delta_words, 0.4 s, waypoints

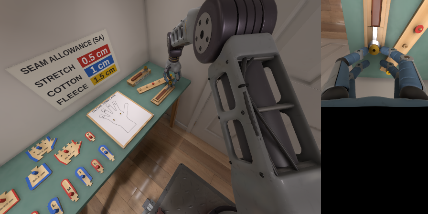R 75 515 582, 1 100 0, -84 1 54, 27, tips 18 -21 147, 18 22 147, -18 21 147, -18 -21 147. Camera 573, 0 82 58, 100 0 0

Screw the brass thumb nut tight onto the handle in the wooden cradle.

R left 18 tipnear 1 ccw 58 close 1t500500499i500499500m500500500r500500500
